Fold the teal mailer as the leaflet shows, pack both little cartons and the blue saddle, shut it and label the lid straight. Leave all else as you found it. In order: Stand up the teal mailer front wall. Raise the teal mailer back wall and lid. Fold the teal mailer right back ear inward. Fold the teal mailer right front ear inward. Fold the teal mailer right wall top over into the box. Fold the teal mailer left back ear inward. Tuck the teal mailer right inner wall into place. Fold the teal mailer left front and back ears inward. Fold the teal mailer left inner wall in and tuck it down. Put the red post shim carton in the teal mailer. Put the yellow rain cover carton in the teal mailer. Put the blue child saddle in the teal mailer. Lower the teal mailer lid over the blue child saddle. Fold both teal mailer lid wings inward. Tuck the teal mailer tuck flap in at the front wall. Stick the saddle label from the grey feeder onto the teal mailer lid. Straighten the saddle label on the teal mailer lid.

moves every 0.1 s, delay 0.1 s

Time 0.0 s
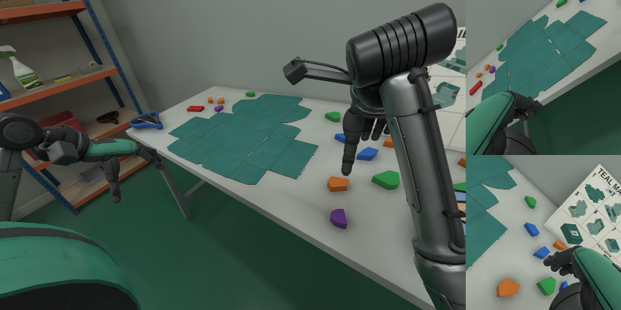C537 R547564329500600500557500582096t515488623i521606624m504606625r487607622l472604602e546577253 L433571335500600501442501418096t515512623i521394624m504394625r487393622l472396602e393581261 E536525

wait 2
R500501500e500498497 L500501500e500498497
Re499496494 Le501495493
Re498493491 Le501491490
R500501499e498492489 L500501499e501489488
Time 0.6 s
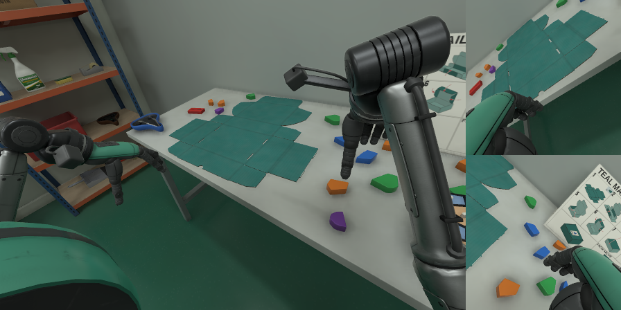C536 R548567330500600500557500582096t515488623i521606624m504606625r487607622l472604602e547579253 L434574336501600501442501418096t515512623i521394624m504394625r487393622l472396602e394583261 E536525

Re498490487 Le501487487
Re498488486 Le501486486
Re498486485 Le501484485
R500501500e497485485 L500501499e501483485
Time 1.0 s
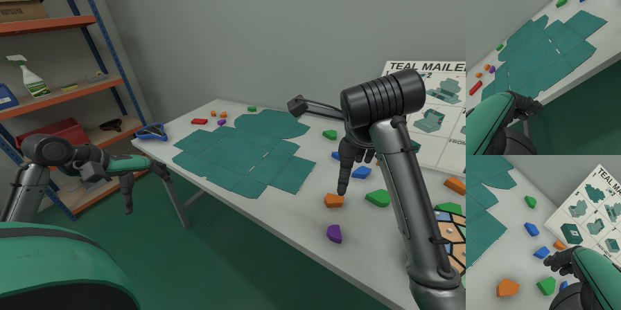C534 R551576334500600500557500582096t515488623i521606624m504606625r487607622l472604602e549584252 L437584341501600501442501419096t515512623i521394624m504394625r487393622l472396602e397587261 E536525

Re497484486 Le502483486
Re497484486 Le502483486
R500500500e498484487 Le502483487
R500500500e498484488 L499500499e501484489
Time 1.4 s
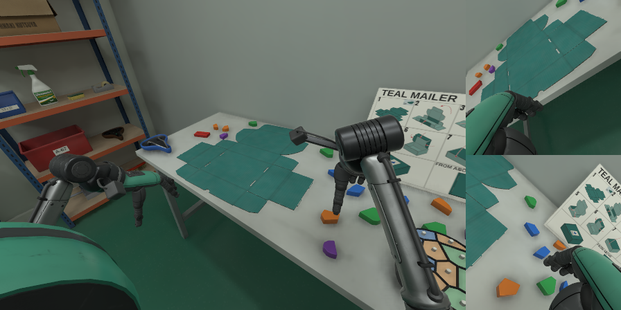C532 R554587338500600500558500582096t515488623i521606624m504606625r487607622l472604602e551588250 L441595345501600501441501419096t515512623i521394624m504394625r487393622l472396602e401591260 E536525

Re498486490 Le501486490
R500499500e498488492 Le501488492
Re498490494 Le501490495
L501499500
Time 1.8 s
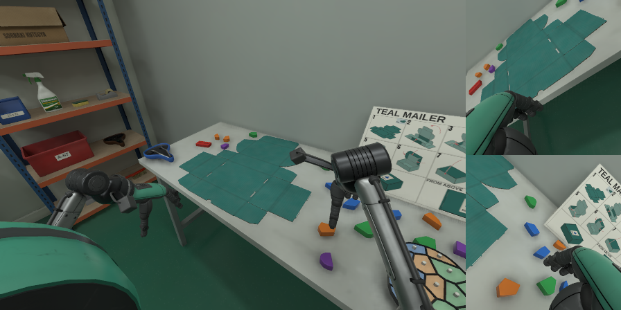C531 R557596341500600500558500581096t515488623i521606624m504606625r487607622l472604602e552590249 L443603349501600501441501419096t515512623i521394624m504394625r487393622l472396602e404593259 E536525

R501499500e500496497 Le500496498
hold
hold
hold
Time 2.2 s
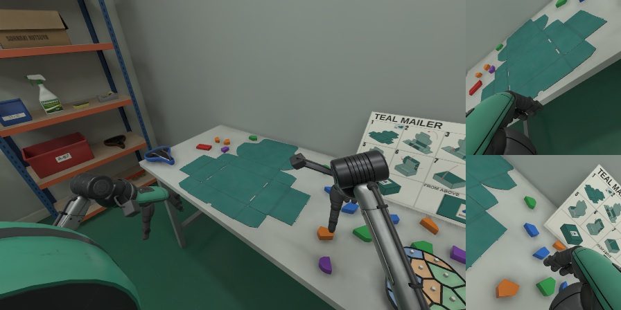C530 R557598342500600500558500581096t515488623i521606624m504606625r487607622l472604602e553591248 L444605349501600501441501419096t515512623i521394624m504394625r487393622l472396602e404593259 E536525

hold
hold
E487505
E460516
E425530
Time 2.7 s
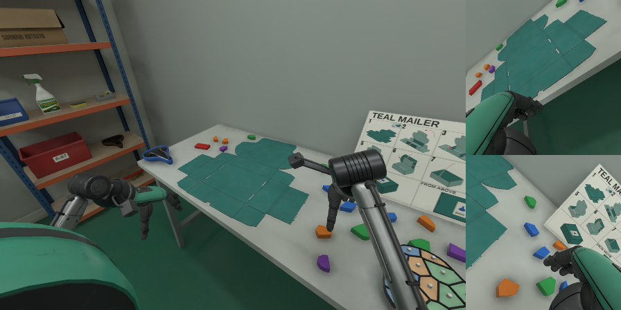C531 R555597343500600500556500583096t515488623i521606624m504606625r487607622l472604602e552590249 L441605348501600501443501418096t515512623i521394624m504394625r487393622l472396602e404593257 E535525

E393542
E372550
E367552
E379548
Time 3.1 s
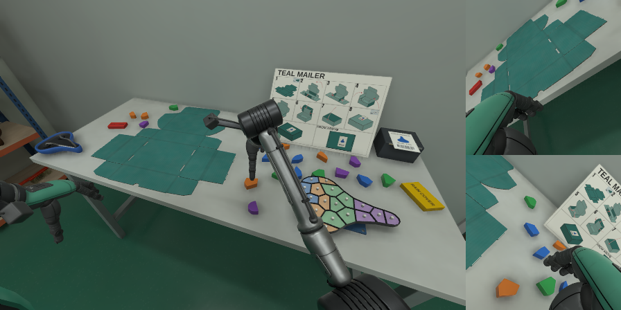C542 R503594357500600500516500599096t515488623i521606624m504606625r487607622l472604602e540587271 L397601314500600501483501402096t515512623i521394624m504394625r487393622l472396602e402589215 E510535

E407537
E443522
hold
hold
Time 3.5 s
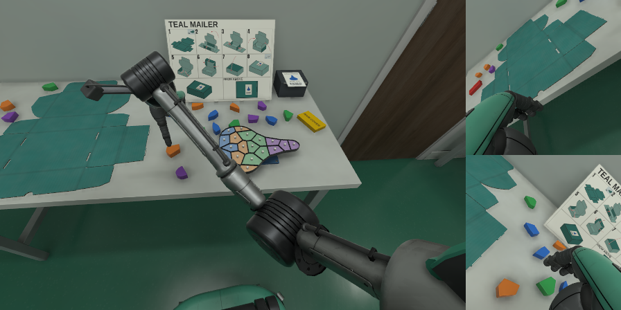C550 R456591351500600500479500598096t515488623i521606624m504606625r487607622l472604602e522584284 L374599271500600501520501402096t515512623i521394624m504394625r487393622l472396602e415587181 E488544

hold
hold
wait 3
B502504501
B506511503
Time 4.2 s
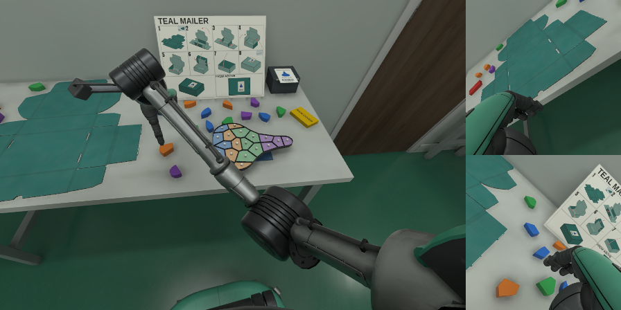C551 R454591350500600500477500597096t515488623i521606624m504606625r487607622l472604602e521584285 L373599269500600501522501403096t515512623i521394624m504394625r487393622l472396602e416587180 E487544

B510519505
B514526507
B518533509
B521539511
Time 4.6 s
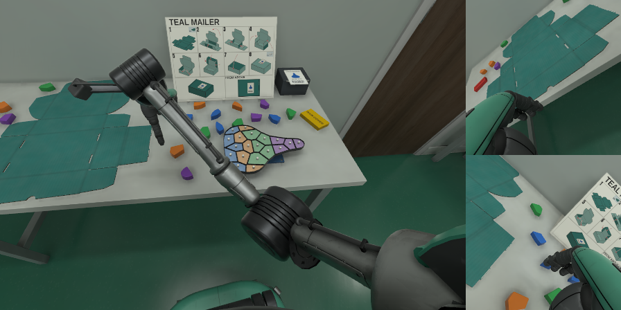C551 R454591350500600500477500597096t515488623i521606624m504606625r487607622l472604602e521584285 L373599269499600501522501403096t515512623i521394624m504394625r487393622l472396602e415587180 E487544

R499500500 L499500500 B524545513
B526550514
B529554515
B530558516
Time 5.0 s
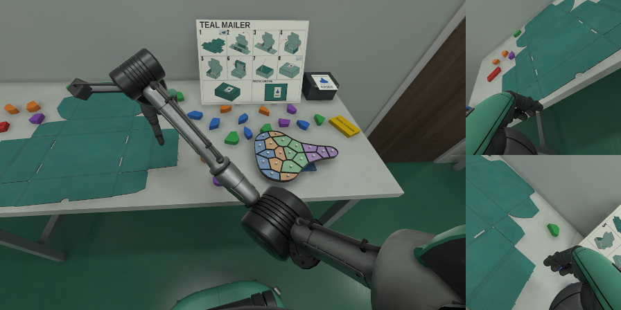C551 R454591350500600500477500597096t515488623i521606624m504606625r487607622l472604602e524584284 L373598269500600501522501403096t515512623i521394624m504394625r487393622l472396602e418587179 E487544

B532562517
B533564518
B534565518
B534565518
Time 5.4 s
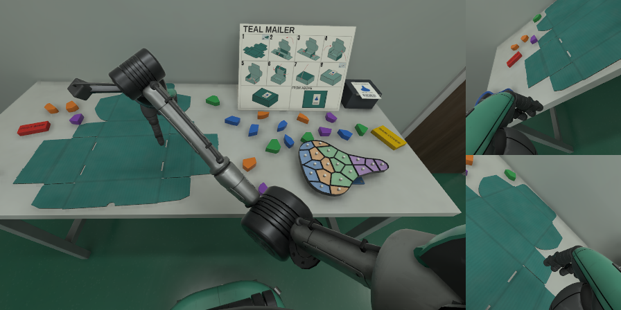C551 R454591350500600500477500597096t515488623i521606624m504606625r487607622l472604602e525584283 L373599269500600501522501403096t515512623i521394624m504394625r487393622l472396602e419587179 E487544

B534564518
B533563517
B532561517
B531558516
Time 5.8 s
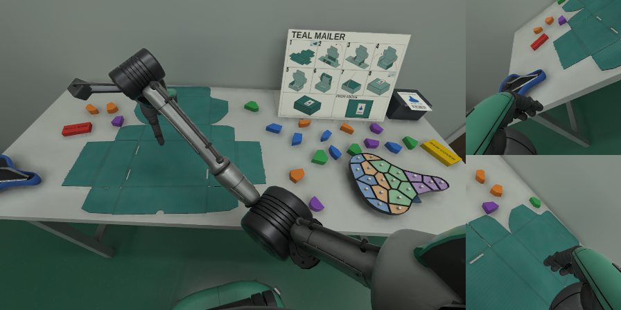C551 R454591350500600500477500597096t515488623i521606624m504606625r487607622l472604602e525584283 L373599269500600501522501403096t515512623i521394624m504394625r487393622l472396602e419587179 E487544

B529553515
B526549513
B523544512
B520538511
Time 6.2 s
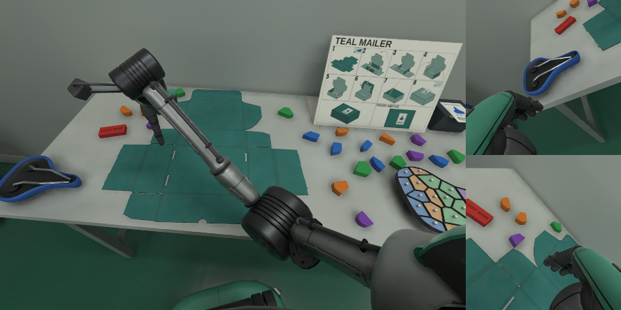C551 R454591350501600500477500597096t515488623i521606624m504606625r487607622l472604602e522584284 L374599269500600501522501403096t515512623i521394624m504394625r487393622l472396602e417587179 E487544

B516531509
B513524507
B509517504
B505509502
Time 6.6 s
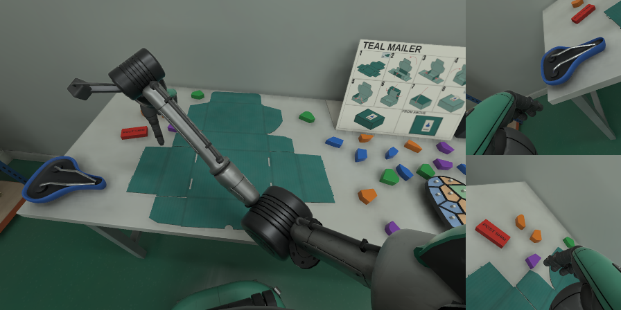C551 R454591350501600500477500597096t515488623i521606624m504606625r487607622l472604602e523584284 L374599269500600501522501403096t515512623i521394624m504394625r487393622l472396602e418587180 E487544

hold
hold
hold
hold
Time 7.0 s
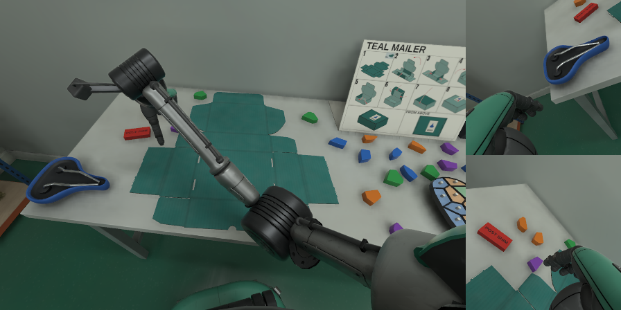C551 R454591350500600500477500597096t515488623i521606624m504606625r487607622l472604602e521584285 L373599269500600501522501403096t515512623i521394624m504394625r487393622l472396602e416587180 E487544

hold
hold
hold
hold
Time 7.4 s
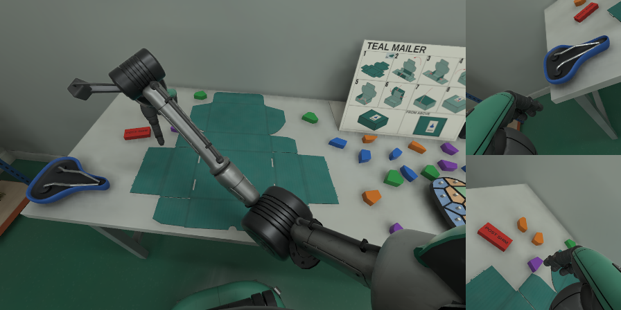C551 R454591350500600500477500597096t515488623i521606624m504606625r487607622l472604602e522584285 L374599269500600501522501403096t515512623i521394624m504394625r487393622l472396602e416587180 E487544

R517502503502498501500e520507506 L514501517502505500500
R533505507503496501500e542513512 L527503534503509499500
R542507510504495502500e553513514 L535503543504511499500
R542507510504495502500e555509512 L536503543504511499500
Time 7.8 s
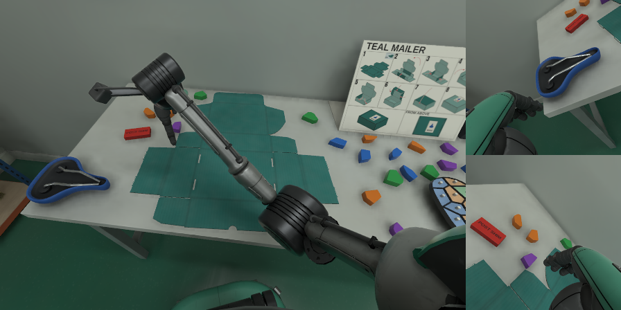C551 R463593352499600503473497596096t515488623i521606624m504606625r487607622l472604602e530587287 L381600278501600504514504401096t515512623i521394624m504394625r487393622l472396602e414587182 E487544

R541506508503495502500e554506507 L534504542504511499500
R540506507503494502500e547506499 L534504542504511498500
R541507508504494502500e542508492 L534504542505511498500
R541508509504495502500 L534504542505511499500
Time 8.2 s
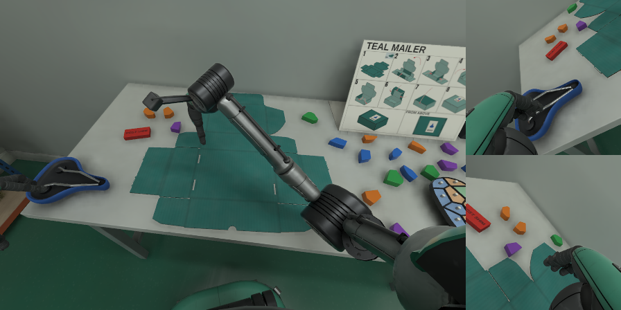C551 R479596355496600508466491593096t515488623i521606624m504606625r487607622l472604602e551590290 L395601296503600508498508400096t515512623i521394624m504394625r487393622l472396602e408588191 E487544

R541507509503495501500 L534504542505511499500
R541507509503495501500 L534503543504512499500
R541507508504495502500 L534503543504512498500
R541507508504495502500 L534503542505511498500
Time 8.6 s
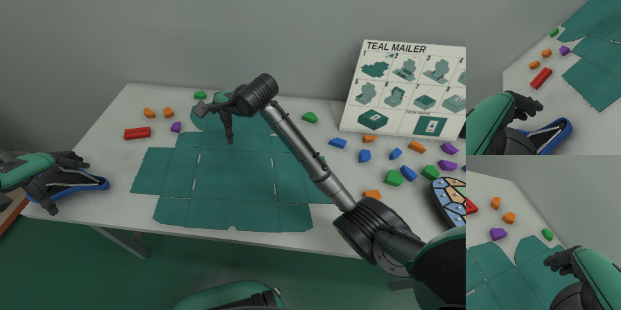C551 R494598359493599512460486591096t515488623i521606624m504606625r487607622l472604602e567593285 L407603311506599512484513402096t515512623i521394624m504394625r487393622l472396602e402589204 E487544

R541507509504495502500 L534504542505511498500e506508539
R541507509504495501500 L535504543505511499500e510508541
R541507508503495501500 L535504543505511499500e511506542
R541507508503495502500 L535504543505511498500e513504542
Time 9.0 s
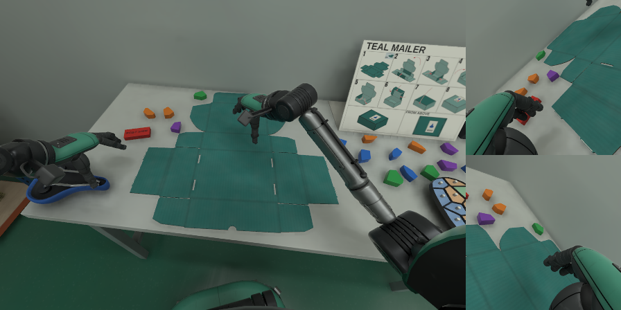C551 R513602363489598518453479586096t515488623i521606624m504606625r487607622l472604602e582592278 L423605331510598517467520408096t515512623i521394624m504394625r487393622l472396602e403592221 E487544

R541507509504495502500 L534503543505511498500e515503542
R540507509504495502500 L534503542505511499500e517500542
R540508508503495502500 L534504542505511499500e519498542
R540507508503495502500 L535504543505512498500
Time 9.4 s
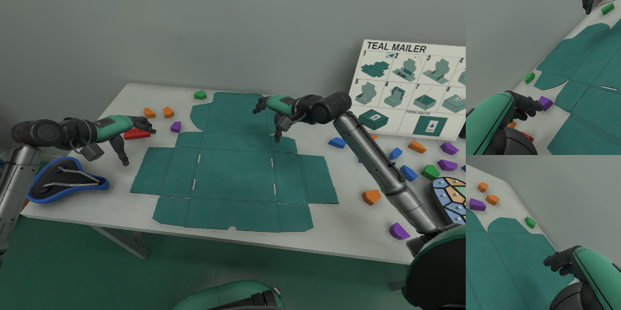C551 R530605367484596522447473581096t515488623i521606624m504606625r487607622l472604602e595589271 L438606349515597521453525416096t515512623i521394624m504394625r487393622l472396602e409592239 E487544

R541508508504495501500 L535504543504512498500
R540508509504495501500 L534503542504511499500
R537511508503495501500 L534504541505510499500
R532515507503496502500 L532508538505510498500e522481537
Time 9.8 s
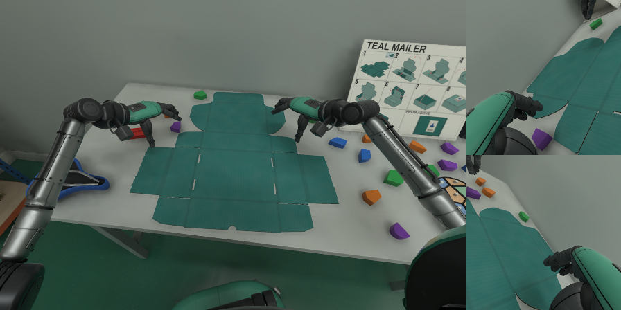C551 R547608371480595525442468575096t515488623i521606624m504606625r487607622l472604602e603583266 L452608367520595523440530426096t515512623i521394624m504394625r487393622l472396602e417589256 E487544

R520521504 L523519527503507498500e515484526
R508525501501499500500 L512528515502504499500e511492513
R501523500 L504527506
R499517500 L501518502
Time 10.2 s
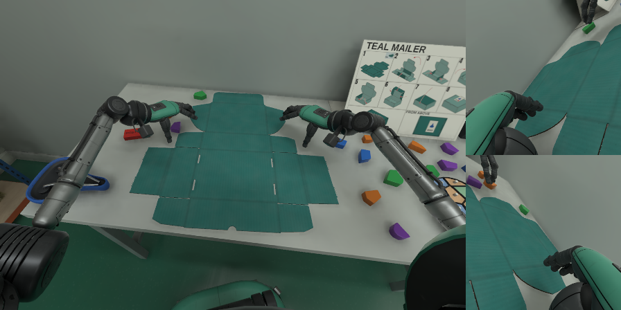C551 R554618372478594527440465572096t515488623i521606624m504606625r487607622l472604602e604583264 L460617377524594524434534433096t515512623i521394624m504394625r487393622l472396602e424583268 E487544

R500509500 L500509500
hold
hold
hold
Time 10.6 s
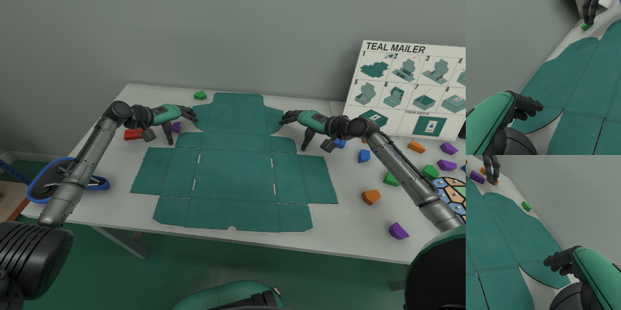C551 R554621373478594527440465572096t515488623i521606624m504606625r487607622l472604602e603585264 L460619378524594524434534433096t515513623i521394624m504394625r487393622l472396602e425583269 E487544

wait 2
R500501500
R499503500
Lt501499500
hold
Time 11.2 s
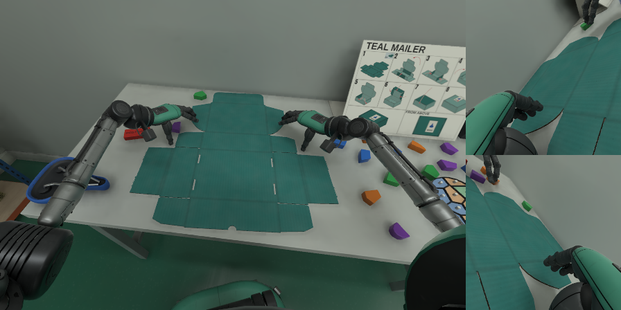C551 R554621373478594527440465572096t515488623i521606624m504606625r487607622l472604602e603585264 L460619378523594524434533433096t515513623i521394624m504394625r487393622l472396602e425583269 E487544

hold
R500500501 L500505499
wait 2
R500502500
R500503500
hold
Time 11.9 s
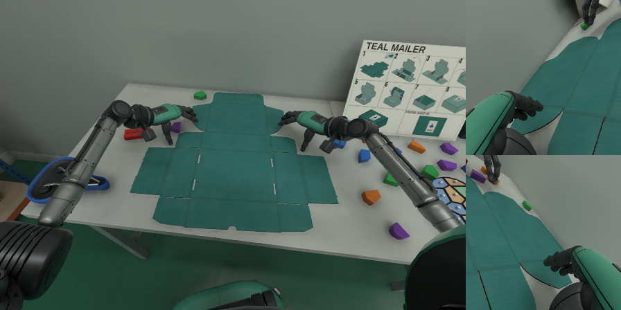C551 R554622373478594527440465572096t515488623i521606624m504606625r487607622l472604602e603585264 L460619378523594524434533433096t515512623i521394624m504394625r487393622l472396602e425583269 E487544

hold
Lt501498500
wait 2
Lt502496501
R500503501 Lt502495501
hold
Rt500499500
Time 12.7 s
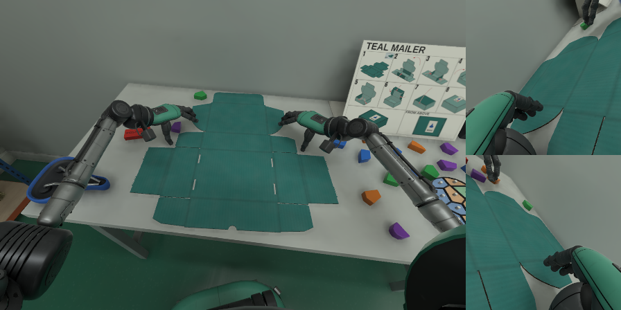C551 R554622373479594527440466573096t515488623i521606624m504606625r487607622l472604602e603585264 L460619378523594524434533433096t516510623i521394624m504394625r487393622l472396602e425583269 E487544

Lt501497501
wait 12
Lt500498500
hold
hold
Lt500498501
hold
hold
Rt499499499
hold
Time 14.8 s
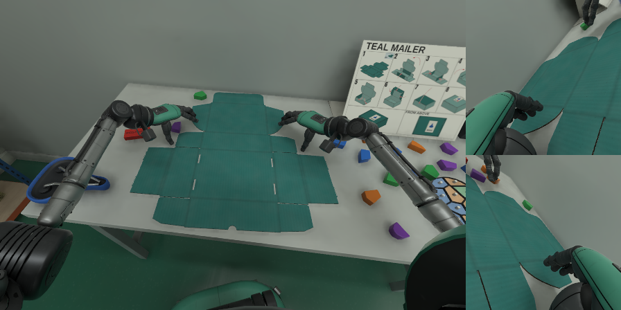C551 R554622373479594527440466573096t515488623i521606624m504606625r487607622l472604602e603585264 L460619378523594524434533433096t516509623i521394624m504394625r487393622l472396602e425583269 E487544

Rt499500499 Lt500498500
R498503498t499501500 L502504497t500499500
R493501493500499501500t500502501 L506500491501499499500e493508489
R490500487t501503501 L508498484t501498500e489511482
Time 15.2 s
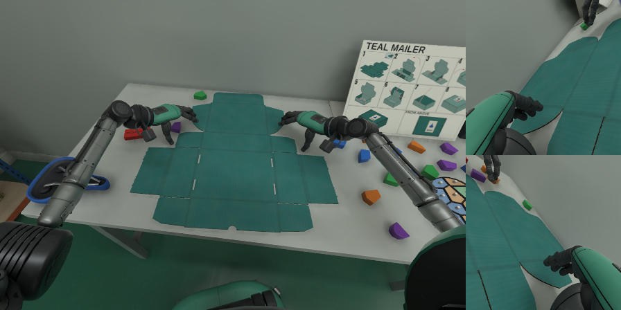C551 R554622373479594527440466573096t514487622i521606624m504606625r487607622l472604602e603585264 L460619377523594524434533433096t514509623i521394624m504394625r487393622l472396602e425583268 E487544

R492499482500499500500t502504501 L505498478501498499500t502500500
R495499479501498500500t502503501 L502498475t500503500
R497500478 L501499474500498499500
R498501481500498500500t501498500 L501499478
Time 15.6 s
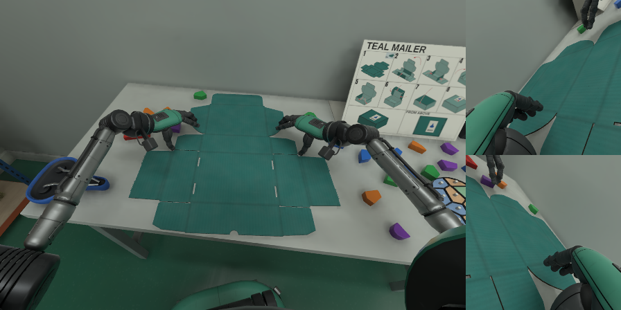C551 R551622367479594526439466572096t514491623i521606624m504606625r487607622l472604602e605585258 L462618370523594525435534432096t515508623i521394624m504394625r487393622l472396602e421588259 E487544

R499500490t501497499 L501500488t501502500
Rt501497499 Lt501502499
hold
Rt500498500 Lt500502499
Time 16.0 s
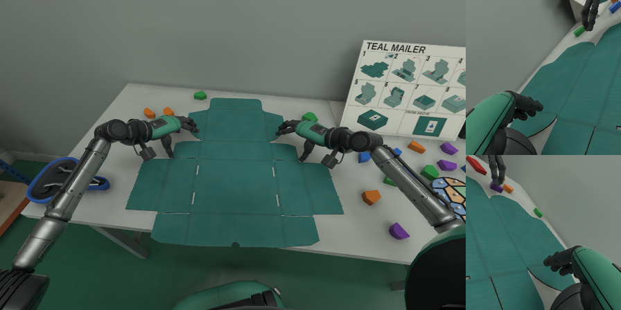C551 R550621361478594526438466570096t515490623i521606624m504606625r487607622l472604602e607584255 L463618363523594525436535431096t515511623i521394624m504394625r487393622l472396602e418591254 E487544

Lt500501500
Rt499498500
hold
Lt500499500
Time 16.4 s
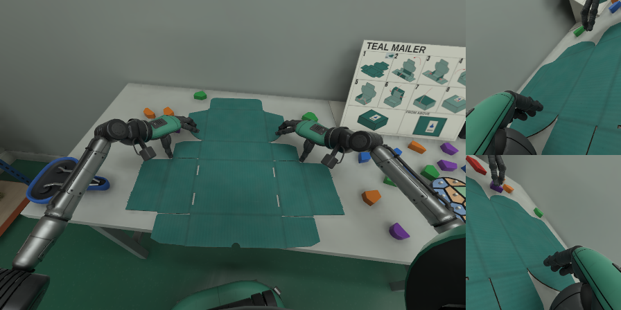C551 R550622361478594526438466570096t516488623i521606624m504606625r487607622l472604602e607584255 L463618363523594525436534431096t515513623i521394624m504394625r487393622l472396602e418591254 E487544

R500499499t500501500i500499500m500498500r500499500l500499501 L500498498t500498501i500501501m500501500r500502500l500501501
R497489497499497499500t500505502i500497501 L501488489501500499500
R492477494498493497500t500513503i500493502m500495500r500496500l500498501 L504477477503500498500t500496501m500502500r500502500
R486480489498489495500t500520504i500489503m500493501l500498501 L510480460505500496500i500502501m500504500r500503500l500502501
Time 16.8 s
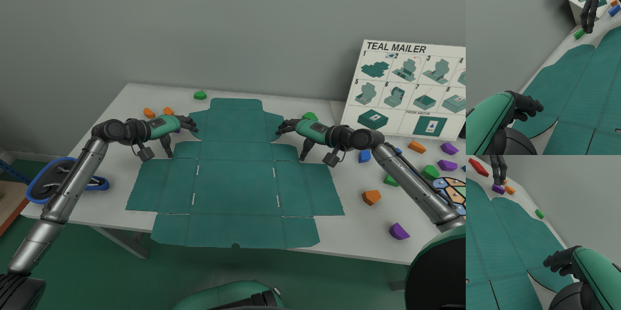C551 R549619360478594524435467569096t515491624i521603625m504604625r488605622l472603603e607583255 L463615360524593526437536431096t515511623i521396625m504395625r488395622l472397603e417591253 E487544

R480492483497486494500t500500499i500498500m500498500r500499500l500501500 L516492445506500494500t500495501i500505501m500502500r500502500l501500500
R477500480496485493500t500495499r500497500l500498501 L519500438506500493500i500504501r500504500l500502501
R476500481496485493500t500501500i500499500m500499500r500494500l500495503 L520501437506500493500t500491502i500505501m500501500r500506500l500505503
R476502481496485493500t500499499i500498499m500496500r500496500l500499501 L520501437507500493500t500498500i500501500m500502500r500501500l500499500e497505434
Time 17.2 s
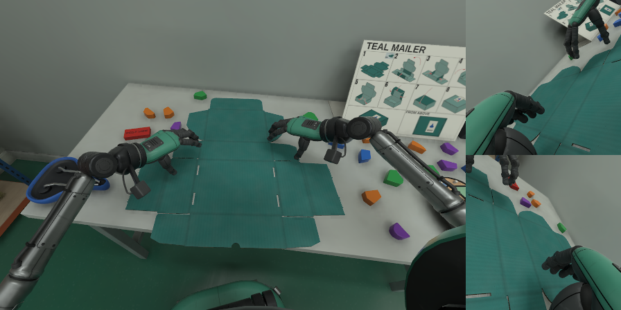C551 R542615353483597516420477556088t515497625i521599626m504601625r488601622l472600605e610579260 L470611338531588535440547435092t515506624i521400626m504397625r488399622l472399604e413597233 E487544

R476502481496485493500t500506501i500497501m500498500r500496500l500498501 L520502437507500493500t500497500i500504500m500505500r500504500l500501501e499499433
R476502481496485493500t500496499i500502499r500499500 L520502437507500493500t500499499m500505500r500505500l500503502e498491434
R477501481497484493500t500500499i500497500m500496500r500495500l500496502 L520501437507501493500t500497499i500503499m500505500l500504502e495482437
R476501480497484493500i500498499r500495500l500496502 L520501437506501493500t500497499i500503499m500505500r500505500l500504502e489473442
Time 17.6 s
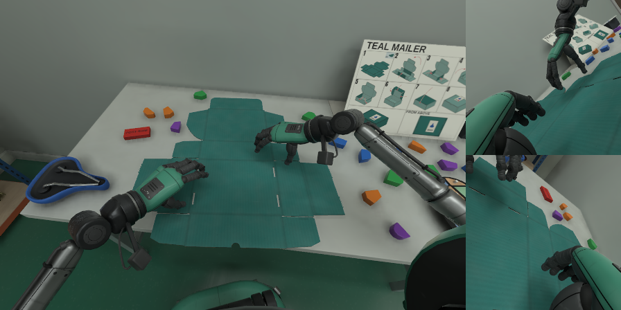C551 R532616344491599508408488538083t515499625i521597626m504598626r488597622l472597606e609578266 L479611312539581544445559441083t515501625i521405626m504402625r488405622l472402606e412596205 E487544

R476501480496485493500t500502500i500497500m500495500r500495500l500496502 L520502437506501494500t500495500i500504500m500505500r500505500l500505502
R476502481496486494500t500504500i500497500m500495500r500495500l500496502 L519506443506501494500t500495500i500506500m500505500r500505500
R478505482496486494500i500496500m500495500r500495500l500495501 L517511453505500494500t500494500i500506500m500505500r500505500l500504501
R482512487497489495500i500496500m500495500r500496500 L510525471t500495500i500505500m500505500r500504500l500505501
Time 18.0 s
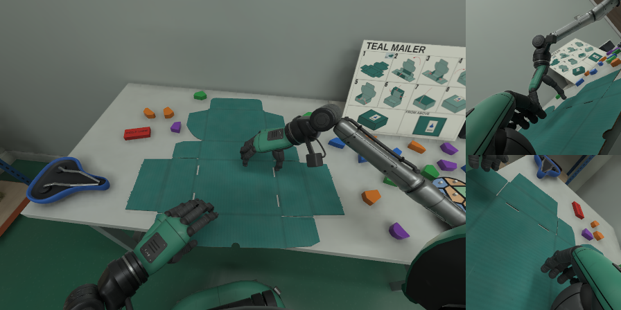C551 R524617337498600503402498519076t515501625i521593626m504592626r488590622l472592608e604579273 L486612291546573550450568447073t515496624i521410625m504408625r488410622l472408608e404582186 E487544

R488520493498493497500t500503500i500496500m500495500r500497500 L504536488501500499500t500494500i500506500m500505500r500505500l500506501
R493524497499497499500t500503500i500496500 L502530506m500505500r500504500l500505501
R498522499t500503500i500497500 L502517518m500505500
R500513499t500501500i500499500 L502506515t500492500i500504500m500502500
